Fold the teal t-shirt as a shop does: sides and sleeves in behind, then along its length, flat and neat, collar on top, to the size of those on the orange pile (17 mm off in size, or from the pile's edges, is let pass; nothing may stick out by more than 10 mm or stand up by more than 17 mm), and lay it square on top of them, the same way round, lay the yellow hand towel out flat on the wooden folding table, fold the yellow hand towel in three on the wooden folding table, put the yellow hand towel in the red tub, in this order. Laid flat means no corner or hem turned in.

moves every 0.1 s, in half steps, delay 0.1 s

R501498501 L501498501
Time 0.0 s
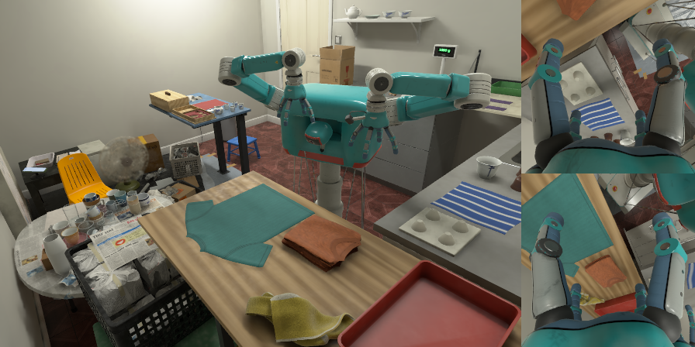C528 R526606554500600500584500445126t500427623i572500623m500572623r428500623e465566591 L583618500500600500417500556126t500573623i573500623m500427623r427500623e655577500

Ri502500499r498500499
Ri509500496r491500496
Ri512500494r488500494
Ri520500488r480500488
hold
Ri512500491r488500491
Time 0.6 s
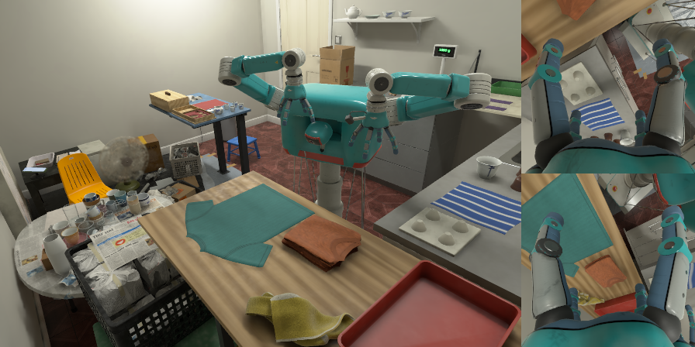C528 R527606554500600500584500445126t500427623i584500618m500572623r416500618e465566591 L583618500500600500417500556126t500573623i573500623m500427623r427500623e655577500

Ri506500495r494500495
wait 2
Li502500499r498500499
Li508500496r492500496
Li514500492r486500492
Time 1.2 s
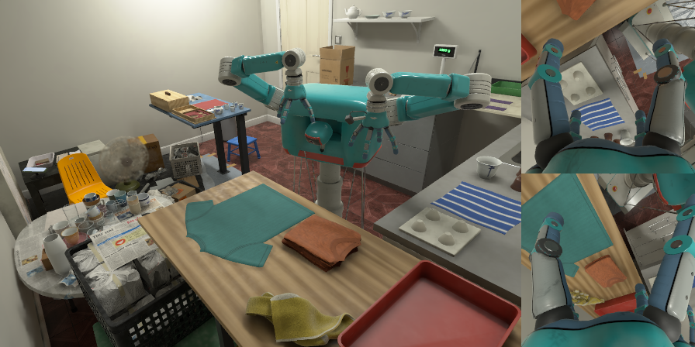C528 R527606554500600500584500445126t500427623i596500609m500572623r404500609e465566591 L583618500500600500417500556126t500573623i573500623m500427623r427500623e655577500

Li519500488r481500488
Li516500489r484500489
Li511500492r489500492
Li506500495r494500495
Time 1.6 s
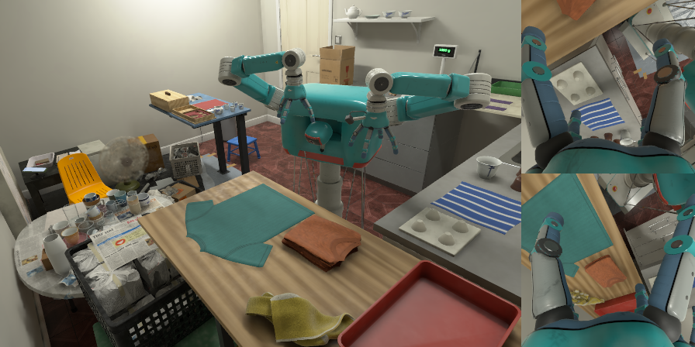C528 R527606554500600500584500445126t500427623i596500609m500572623r404500609e465566591 L583618500500600500417500556126t500573623i592500612m500427623r408500612e655577500

hold
hold
Li501500500r499500500 B500500495
B500500482
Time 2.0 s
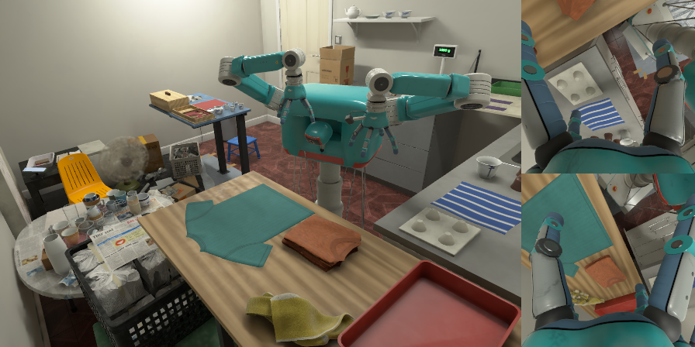C528 R526606554500600500584500445126t500427623i596500609m500572623r404500609e465566591 L583618500500600500417500556126t500573623i596500608m500427623r404500608e655577500

B500500463
R499496504 L497496503 B500499447
B500498438
B500496434
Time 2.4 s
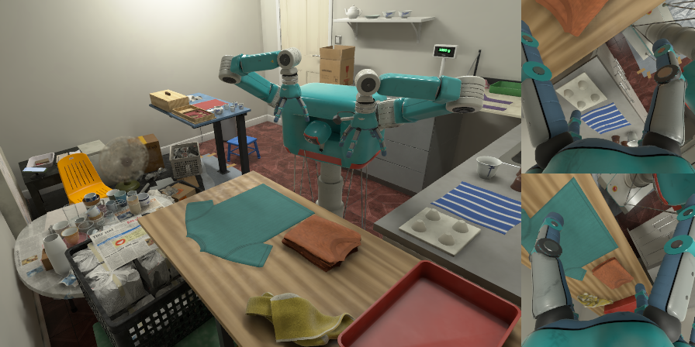C528 R521606559500600500577500436126t500427623i596500609m500572623r404500609e464566600 L571618499499600500424500565126t500573623i596500609m500427623r404500609e646577493

B500495438
B500493448
B500491463
B500489481
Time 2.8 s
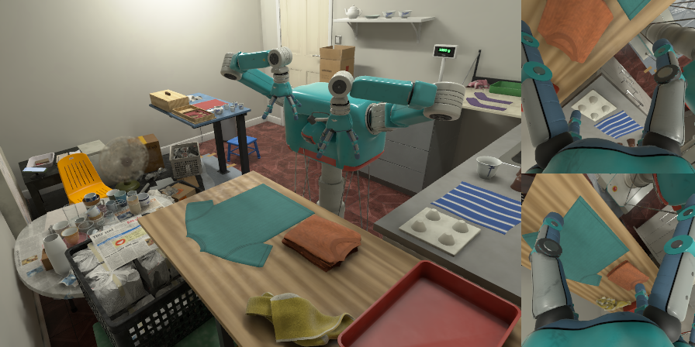C528 R514606567500600500564500423126t500427623i596500609m500572623r404500609e465566620 L552618499500600500436500577126t500573623i596500609m500427623r404500609e621577478

L503498499 B506488495
R504498500 L506498501 B519487500
B531488512
B534489521
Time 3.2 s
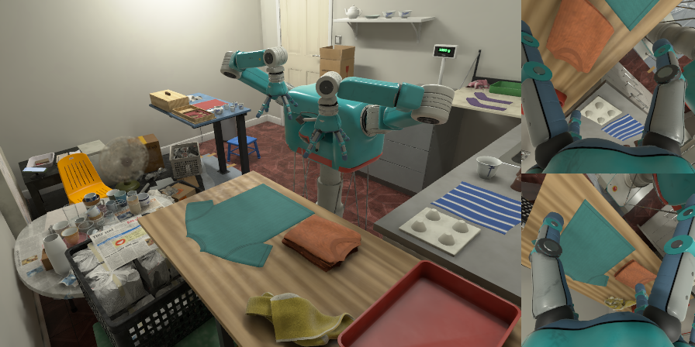C528 R509606567499600499561500421126t500427623i596500609m500572623r404500609e463566622 L544617497499600500440500580126t500573623i596500609m500427623r404500609e612577474

B527490522
B514490522
hold
hold
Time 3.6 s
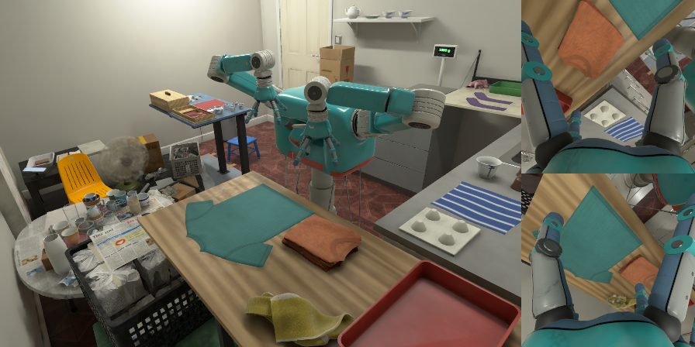C528 R502606559500600500564500423126t500427623i596500609m500572623r404500609e453566612 L540618490500600500437500578126t500573623i596500609m500427623r404500609e608577469

hold
hold
hold
hold
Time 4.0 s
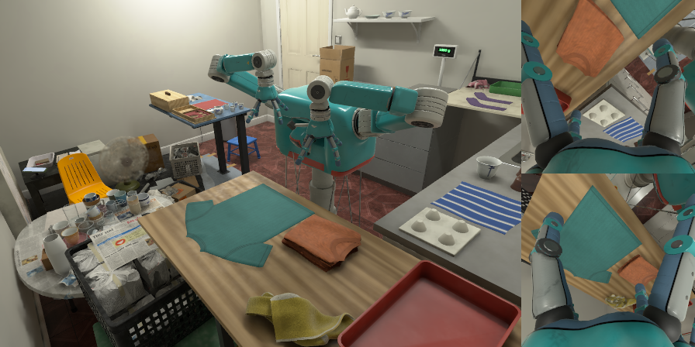C528 R500606558500600500564500423126t500427623i596500609m500572623r404500609e453566612 L538618490500600500437500578126t500573623i596500609m500427623r404500609e608577469

hold
hold
hold
R487502500t500504500m500496500 L494504513t500496500m500504500 B500500500
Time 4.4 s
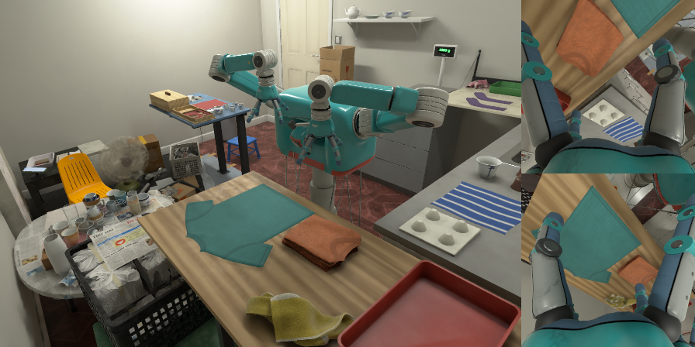C528 R501606558500600500564500423126t500427623i596500609m500572623r404500609e453566612 L539618490500600500437500578126t500573623i596500609m500427623r404500609e608577469

R471506499t500512500m500488500 L486510524t500488500m500512500
R459510497t500512500 L476514530t500488500m500512500
R453512495t500510500m500490500 L473516531t500490500m500511500
R452516494t500507500m500490500 L473518536t500493500m500511500
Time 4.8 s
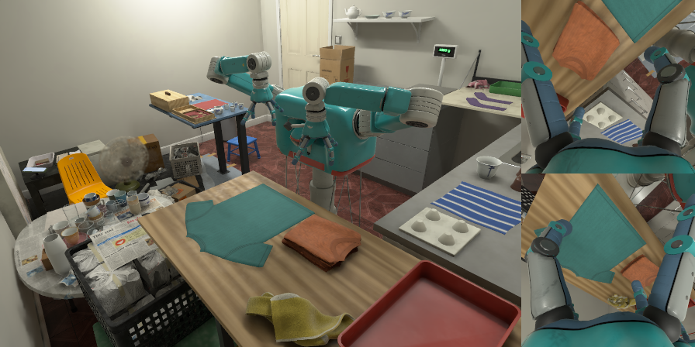C528 R494608558500600500564500423109t500439623i596500609m500561624r404500609e451569613 L535621495500600500437500578109t500561623i596500609m500439624r404500609e604577469

R450518493t500506500m500489500 L471520539t500494500m500511500
R445520495t500505500m500489500 L469524545t500495500m500511500
R441522493t500506499m500490499 L466526546t500495500m500511500
R441526493t500506500m500489500 L467528548t500494500m500511500e443494507
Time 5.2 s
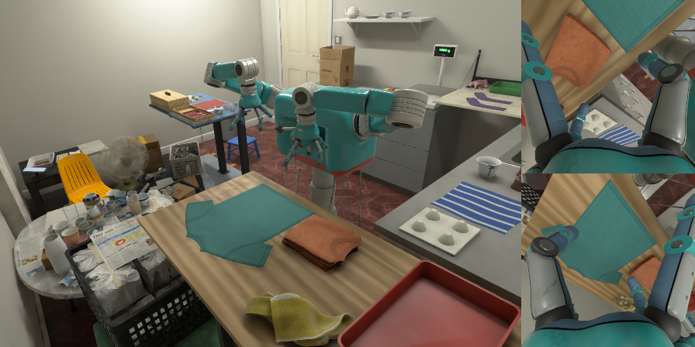C528 R481613556500600500564500423088t500447623i596500609m500549623r404500609e445575617 L527627505500600500437500578088t500554624i596500609m500452623r404500609e591577468

R439528492t500507500m500489500 L466530550t500492500m500512500
R439532492t500508500m500488500 L464530554t500492500m500512500
R437534493t500508500m500488500e485522513 L462532553500498500500t500492500m500512500
R437536491t500507500m500488500 L463534555t500493500m500511500
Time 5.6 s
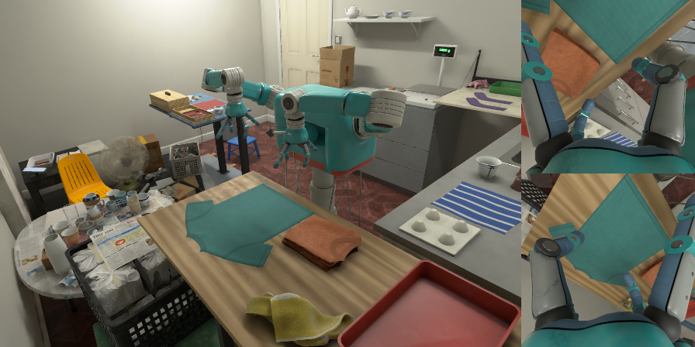C528 R467620553500600500564500423066t500456623i596500609m500536623r404500609e441581620 L520634516500600500437500578066t500544624i596500609m500465624r404500609e577577471

R439538492t500511500m500495500 L462536557t500489500m500506500
R441540493t500512500m500494500 L464538558t500488500m500505500
R441544493t500512500 L464538558t500487500
R444544492t500503499m500491498 L464538558499500502500t500496499m500508498
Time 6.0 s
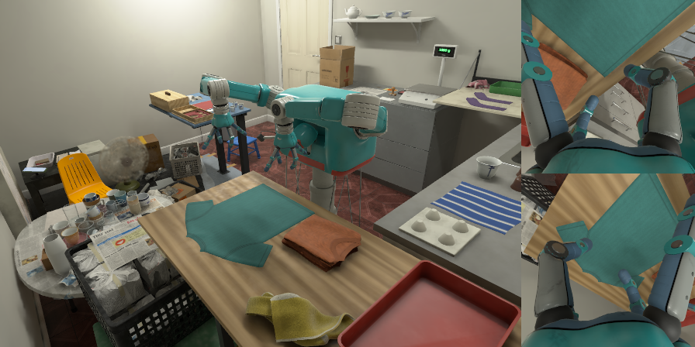C528 R454630551500600500564500423046t500469623i596500609m500528623r404500609e438587622 L511643528500600500436500577046t500531624i596500609m500472624r404500609e561579476

R446544491t500510496i498500502m500481493r502500502 L466540559t500490496i498500502m500517493r502500502e432512537
R449546490t500503499i500500499m500496499r500500499 L466540559t500498500i500500499m500499500r500500499e435512541
R451550491t500509498i498500501m500492497r502500501 L466540559m500495501
R453550492t500499502i501500499m500510503r499500499 L467540557m500491503
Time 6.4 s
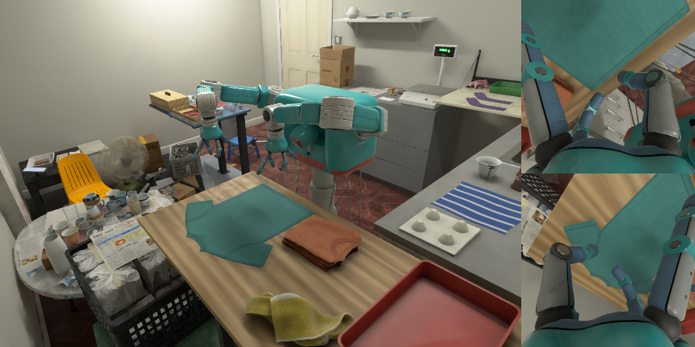C528 R442640549500600500564499423029t500475621i594500611m500518621r406500611e436594621 L504652541500600500436500577035t500526623i594500610m500478622r406500610e547582484

R454554493 L470542556i502500498r498500498
R457556492i502500498m500509503r498500498 L472540555i502500498r498500498
R462556492t500498501i503500497r497500497e499524488 L472540555i502500498r498500498
R463556493i503500497r497500497e500524491 L475540555
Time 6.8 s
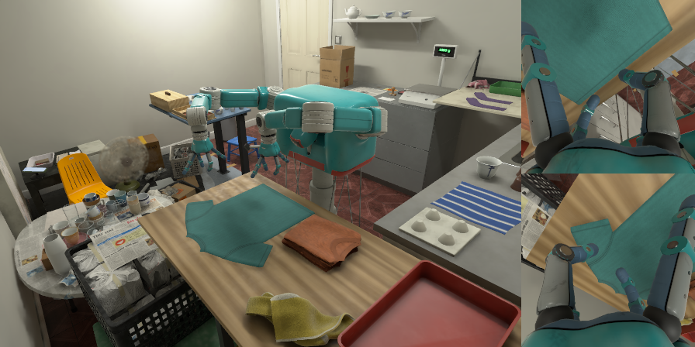C528 R432653547500600500564499423038t500474623i593500612m500526623r407500612e435600620 L497662553500600500436500577040t500527624i593500612m500474623r407500612e535588494

R465556494i502500498r498500498 L477540551i502500498r498500498
R469556495502500501500 L478538549i502500498r498500498
R471552495 L479536546i502500498r498500498
R474552494i502500498r498500498 L482534545i502500498r498500498
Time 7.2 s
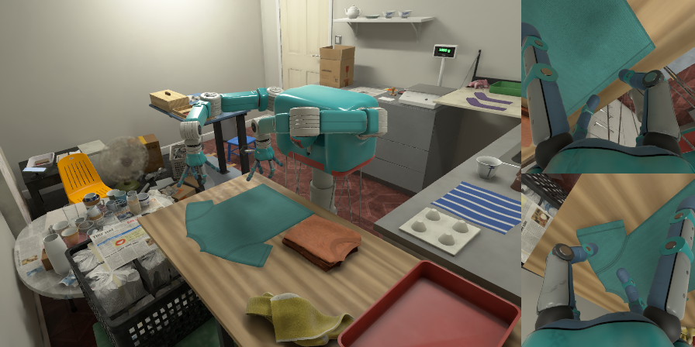C528 R426664545500600500564500423039t500473623i592500612m500526623r408500612e435605618 L492669562500600500436500577040t500527624i591500613m500474623r409500613e529593501

R475550496i502500498r498500498 L483532543
R479546496i502500498r498500498 L485530539
R482540496 L487528534r496500497
R487536496 L489524530
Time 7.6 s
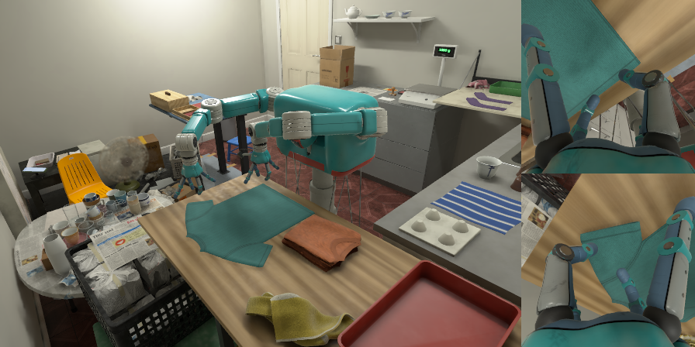C528 R420675544500600500564500423039t500473623i590500613m500526623r410500613e436612615 L489677571500600500436500577040t500527624i590500614m500474623r410500614e523599510

R489530499 L492520525
R496516500 L495510515r497500497
Lr497500497
Lr497500497
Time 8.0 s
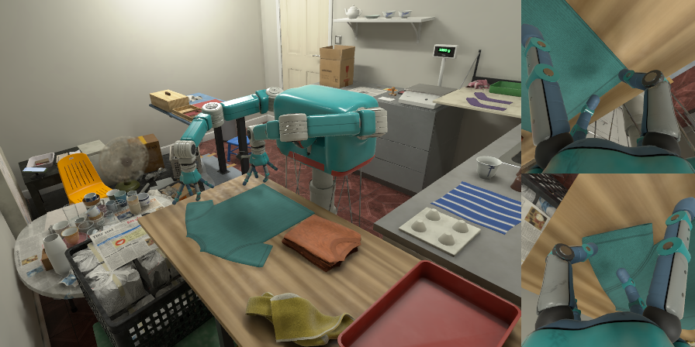C528 R418681543500600500564500423039t500473623i590500614m500526623r410500614e437617613 L487681575500600500436500577040t500527624i590500614m500474623r407500611e521602515

Lr498500498
hold
L502498501
L504496502r498500498
R501494503 Lr498500498
Lr498500498
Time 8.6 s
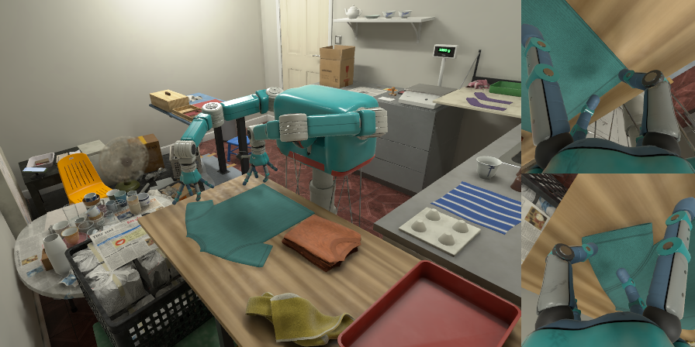C528 R418681543500600500564500423039t500473623i590500614m500526623r410500614e437616613 L487681575500600500436500577040t500527624i590500614m500474623r409500613e521602515

hold
hold
R500502500 L502502501
R498508499 L502508501
R497512501 L501514503
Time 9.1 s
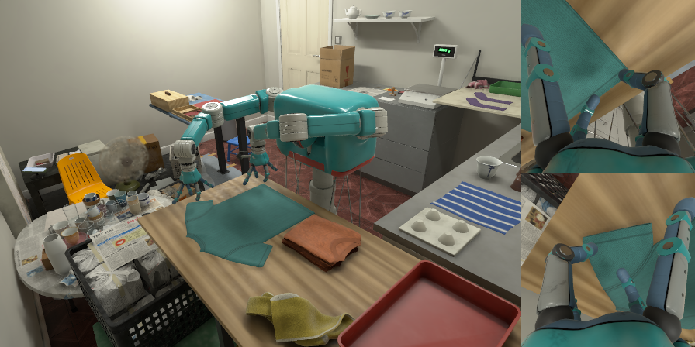C528 R418681543500600500564500423039t500473623i590500614m500526623r410500614e438617613 L487681575500600500436500577040t500527624i590500614m500474623r410500614e521603515

R497514501 L501516503
R496516500 L501516503
R496518500 L502518501
R496518500 L502518501
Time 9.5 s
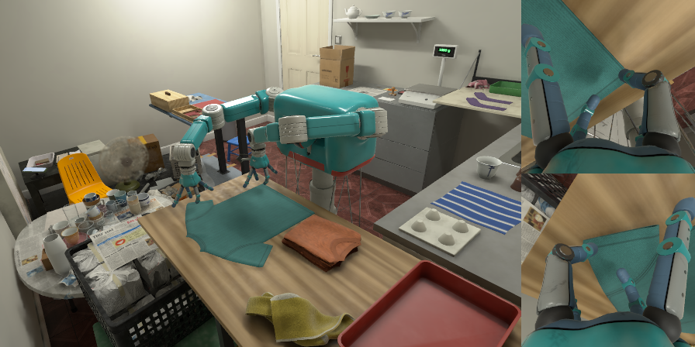C528 R417685543500600500564500423039t500473623i590500614m500526623r410500614e438620612 L487685576500600500436500577040t500527624i590500614m500474623r410500614e520605516

R496516500500502500500 L502516501
R497512501 L501512503498500499500
R497510501 L501510503
L502506501
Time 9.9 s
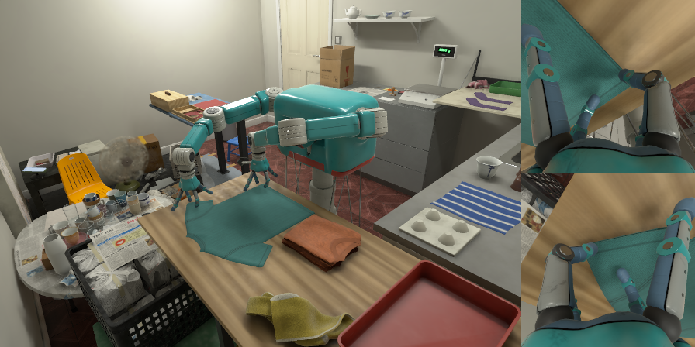C528 R416689543500600500563500422039t500473623i590500614m500526623r410500614e439622611 L487689576500600500436501577040t500527624i590500614m500474623r410500614e520607517

hold
hold
hold
R500500500 L501500503
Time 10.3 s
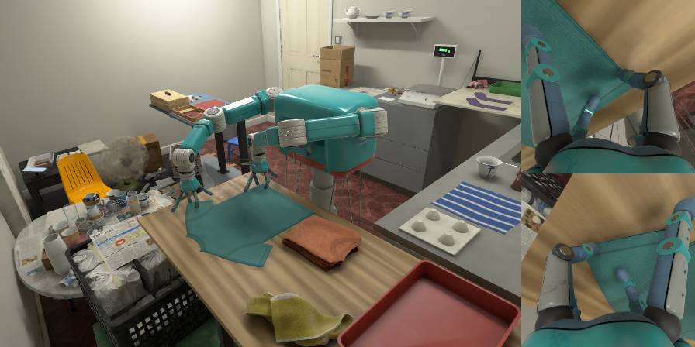C528 R416689543500600500563500422039t500473623i590500614m500526623r410500614e439622611 L487689576500600500436501577040t500527624i590500614m500474623r410500614e520608517

R500502500 L501502503501500503500
hold
R501498503
hold
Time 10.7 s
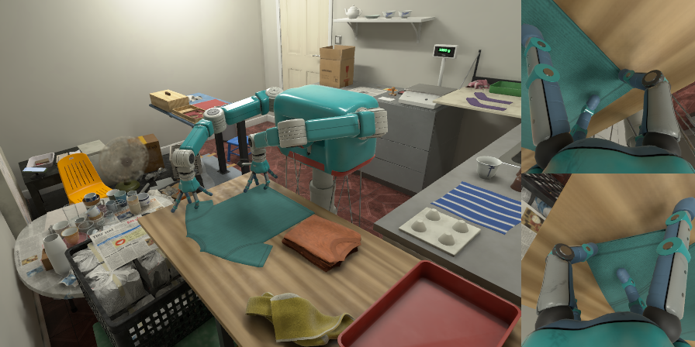C528 R415690543500600500563500422039t500473623i590500614m500526623r410500614e439622610 L487690576499600500436500577040t500527624i590500614m500474623r410500614e520608517

hold
R502502501498498499500m500501500 L501500498501502498500
R502504501 L501502498
hold
hold
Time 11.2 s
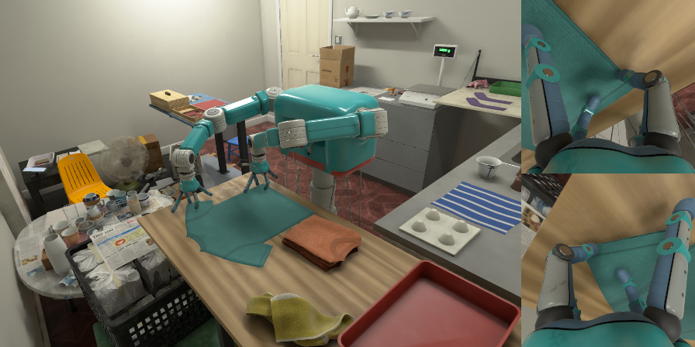C528 R415690543500600499564499423039t500474623i590500614m500526623r410500614e439623611 L487691575500600501437500578040t500527624i590500614m500474623r410500614e520608517

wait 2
R504502500t500503500i506500495m500497500r494500495 L501500498t500496499i506500495m500503500r494500495
R505502498t500505500m500496500 L504500497t500494499m500505500
R506502496i506500495m500496500 L504498496t500494500i506500495
R506502496t500505500m500496500 L504498496t500495500m500504500
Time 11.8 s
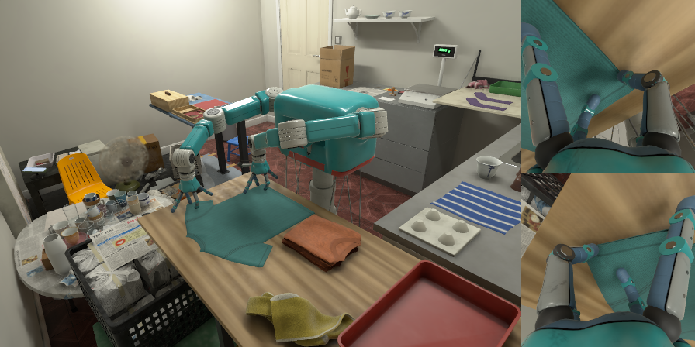C528 R416690543500600499564499423034t500477623i594500611m500524623r406500611e439623610 L487691575500600500437500578033t500523623i594500611m500476623r406500611e520608516

R505502498t500504500m500496500 L504498497t500496500m500504500
R506502496t500504500m500496500r499500499 L504498497t500495500m500504500r499500499
R506502496t500504500m500496500 L504498496t500495500m500504500
R506502496t500504500m500496500 L504498496t500495500m500504500
